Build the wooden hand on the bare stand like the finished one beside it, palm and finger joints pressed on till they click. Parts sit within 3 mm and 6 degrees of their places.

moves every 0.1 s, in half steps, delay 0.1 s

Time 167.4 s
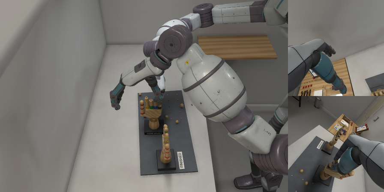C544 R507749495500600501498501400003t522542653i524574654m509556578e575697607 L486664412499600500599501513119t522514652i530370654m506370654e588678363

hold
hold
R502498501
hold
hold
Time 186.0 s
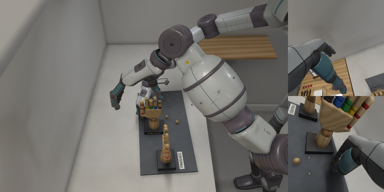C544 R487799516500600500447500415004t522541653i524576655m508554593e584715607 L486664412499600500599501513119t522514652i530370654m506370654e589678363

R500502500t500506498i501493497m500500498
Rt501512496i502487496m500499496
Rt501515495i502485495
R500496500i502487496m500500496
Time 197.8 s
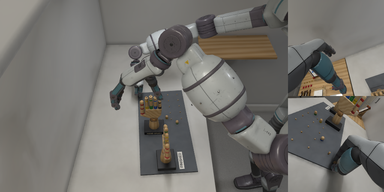C544 R479800561500600500496500400003t521540653i524573655m509554593e580713604 L486664412499600500599501513119t522514652i530370654m506370654e588678363

Rt500504499i500496499m500500499
Rt501510497i501491496m500500496
R500502500t502516495i503485494
R500498500i503486495m500500496
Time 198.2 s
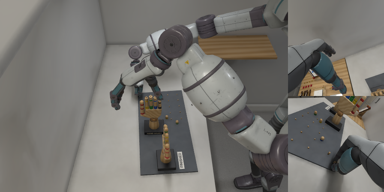C544 R479800561500600500496500400000t521542653i524571655m509554590e580713604 L486664412499600500599501513119t522514652i530370654m506370654e588678363

R502474499m500500496e502482515
R505446497t501513496m500500496
R516420488i501487496m500500496
R532414476t502512497i501488496m500500496
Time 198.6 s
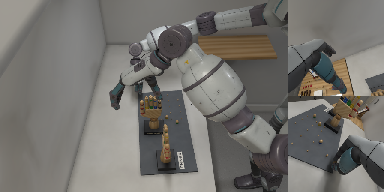C544 R480793561500600500496500400000t521543653i525571655m509554586e581710607 L486664412499600500599501513119t522514652i530370654m506370654e589677363

R544414463t502511497m500500496
R545416453m500500496e525466549
R546424445m500501497
R545426440499498498500
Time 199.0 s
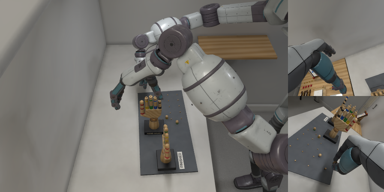C544 R489775553500600501496501400000t521543653i525571655m509555580e587704618 L486664412499600500599501513119t522514652i530370654m506370654e589678363

R542428435
R540430430
R539436426
R537436424e492482500
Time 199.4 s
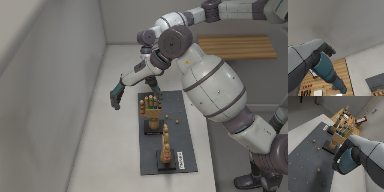C544 R498760539500600501496501400000t521543653i525571655m509556579e589699623 L486664412499600500599501513119t522514652i530370654m506370654e588678363

R532438420e485482494
R529440417498498499500e479486485
R526448412e473492477
R521450410e469492472
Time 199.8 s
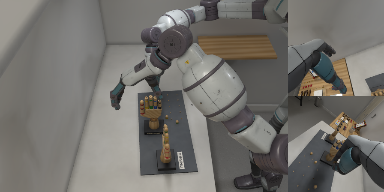C544 R506746520500600501497501400000t521543653i525571655m509556579e585695621 L486664412499600500599501513119t522514652i530370654m506370654e588678363

R513454406e461494461
R509462407e459498454
R502474411t503511497i501489496m500500499e460502451
R496490424498500499500e464504452
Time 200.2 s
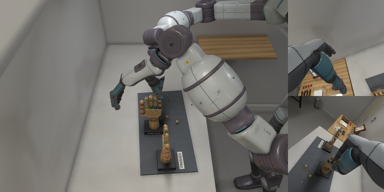C544 R508739503500600501497501400000t521543653i525571655m509556579e579694614 L486664412499600500599501513119t522514652i530370654m506370654e588678363

R493510452
R496524480
R499522498
hold
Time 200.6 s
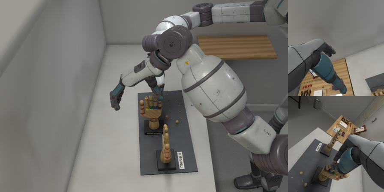C544 R507741494501600500497501400001t522542653i524571655m509556579e574696607 L486664412499600500599501513119t522514652i530370654m506370654e588678363

hold
hold
hold
R502504501
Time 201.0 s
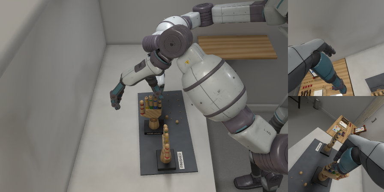C544 R507742494501600500497500400001t522542653i524571655m509556579e574696607 L486664412499600500599501513119t522514652i530370654m506370654e589678363

R504506501
R504506501
R502504501
R500504500
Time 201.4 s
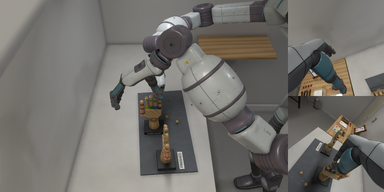C544 R507742494501600500497500400001t522542653i524571655m509556579e574697607 L486664412499600500599501513119t522514652i530370654m506370654e588678363

R500506500
hold
R500506500
R500500500
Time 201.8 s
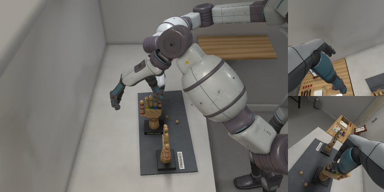C544 R507743494501600500497500400001t522542653i524571655m509556579e575697607 L486664412499600500599501513119t522514652i530370654m506370654e589678363

hold
hold
hold
hold
hold
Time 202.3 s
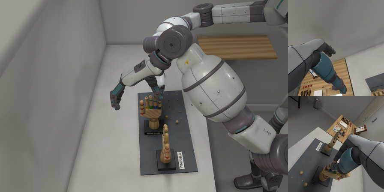C544 R507743494501600500497500400001t522542653i524571655m509556579e575697607 L486664412499600500599501513119t522514652i530370654m506370654e588678363

R500502500t501515495i502486495
R502504501500498500500t502519493i503481493
R502508501t502520493
R500510500i503480493
R500512500
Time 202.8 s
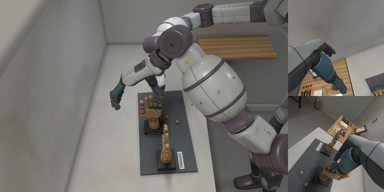C544 R508743494501600500498500400000t522543653i524571655m509556579e575697607 L486664412499600500599501513119t522514652i530370654m506370654e589678363

R499514502
R499518502
R498518501
R498520501
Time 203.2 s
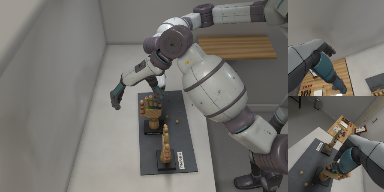C544 R508744494500600500498500400000t522544653i524571655m509555578e575698607 L486664412499600500599501513119t522514652i530370654m506370654e589678363

R498502499
R498498499 L496502501
L498498499
hold
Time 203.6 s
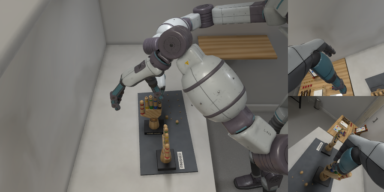C544 R508745494501600500498500400000t522543653i524571655m509555578e575698607 L486665412500600500599500513119t522514652i530370654m506370654e588678363

hold
hold
Rt502514495i503485494
R499498502499500502500t501505499i501495499
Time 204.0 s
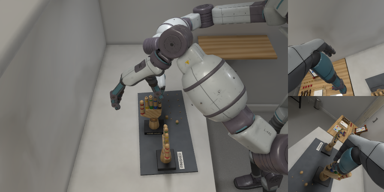C544 R508745494501600500498500400000t522543653i524571655m509555578e575698607 L486664412499600500599501513119t522514652i530370654m506370654e589678363

Rt500499500i500501500
hold
Rt500499500
Rt500499500i500500499
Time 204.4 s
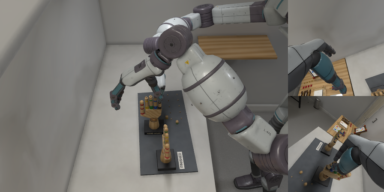C544 R508744494500600500498500400002t522542653i524573656m509555578e575698607 L486664412499600500599501513119t522514652i530370654m506370654e589678363

Rt500497500i500502500
Rt500495500i499507500m500499503
Ri499507499m500500505
Ri499504499m500497507
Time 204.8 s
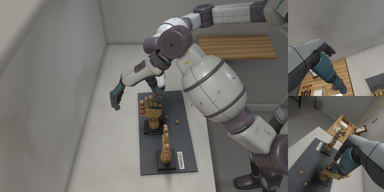C544 R507744494500600500498500400006t522539653i524576655m509555579e575698607 L486664412499600500599501513119t522514652i530370654m506370654e589678363

R501498498i500501500m500499508
R501480498m500501505
R505462497m500501505
R523466492
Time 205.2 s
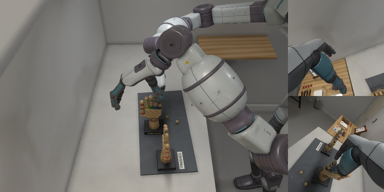C544 R508743494500600500498500400010t522537653i523580655m509554588e575698607 L486664412499600500599501513119t522514652i530370654m506370654e589678363

R549486483m500500503
R574504476m500500502
R590516472e520506523
R597534475e524510524
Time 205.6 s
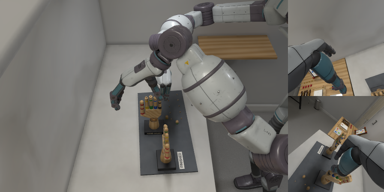C544 R517739491499600500498500400010t522537653i524580655m509554592e576697610 L486664412499600500599501513119t522514652i530370654m506370654e589678363

R594546480
R584562490
R571574500
R548586512
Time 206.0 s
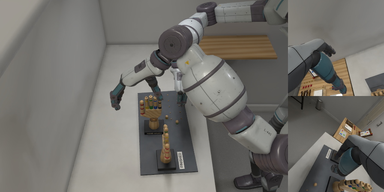C544 R538750487499600500498500400010t522537653i524580655m509554592e584702616 L486664412499600500599501513119t522514652i530370654m506370654e589678363

R528594525500502500500
R503594540
R481588549e528514519
R459580554
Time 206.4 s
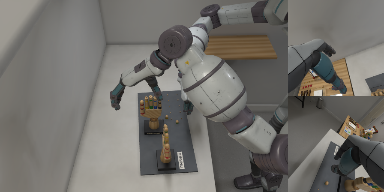C544 R542769494499600500497500400010t522537653i524580655m509554592e591707620 L486664412499600500599501513119t522514652i530370654m506370654e589678363

R445570557
R437560558
R430550559
R427542555502502501500
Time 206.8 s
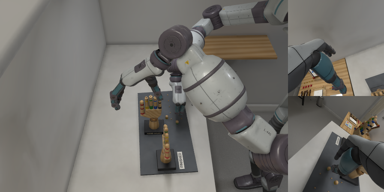C544 R532782504500600500497500400010t522537653i524580655m509554592e593709621 L486664412499600500599501513119t522514652i530370654m506370654e589678363

R431534548
R450530533
R473528519
R492518506
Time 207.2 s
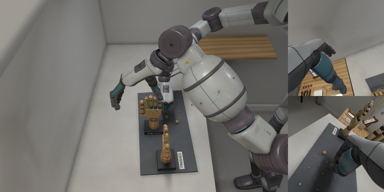C544 R519790514500600500496500400010t522537653i524580655m509554592e592711619 L486664412499600500599501513119t522514652i530370654m506370654e589678363

hold
hold
hold
R502512492t499497500i499502500
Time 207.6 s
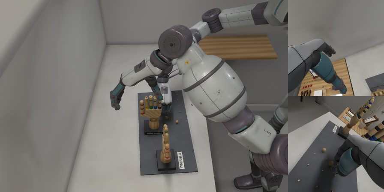C544 R518792514500600500496500400010t522537653i524580655m509554592e592712618 L486664412499600500599501513119t522514652i530370654m506370654e589678363

R503522484t500498500i500501500
R502528486i500501500e495508490
R499524496t500501500i500498500
R500522500i500499500
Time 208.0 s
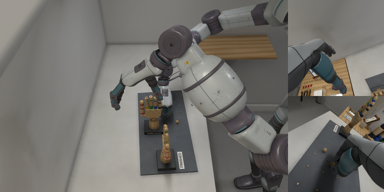C544 R518796512500600500496500400012t522535653i523581655m509554592e591714616 L486664412499600500599501513119t522514652i530370654m506370654e589678363

R502522501t500505499i500495499m500500499
R500518500t500502500i500498500m500500501
R498510499t500503500i501496500
Rt500502501
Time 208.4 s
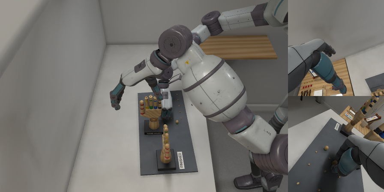C544 R518800512500600500496500400007t522538652i524577654m509554592e591716615 L486664412499600500599501513119t522514652i530370654m506370654e589678363

R500502500t500503500i501496500
Rt500504500i500496500
Rt500502500i500498500
Rt500505499i500496499m500500498
